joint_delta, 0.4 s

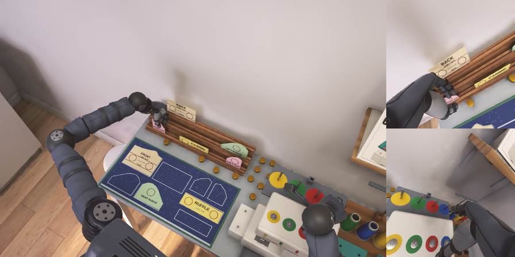R joints 92 34 -62 95 -118 98 -128, 599 -146 1108, 0 0 -100, 100 0 0, 96, tips 15 -12 123, 21 106 124, 4 106 125, -13 107 122, -28 104 102. L joints 66 90 -70 93 82 -59 32, 477 556 903, -11 -18 -98, -90 -40 17, 16, tips 15 -31 125, 24 -62 126, 6 -62 126, -10 -41 66, -22 -39 59. Torso joints 633. Camera 115 -188 2085, 32 45 -83, 80 -60 -2

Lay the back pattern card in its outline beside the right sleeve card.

L519441540480351578563501t500500500i500500500m500500500r500500500l501500499
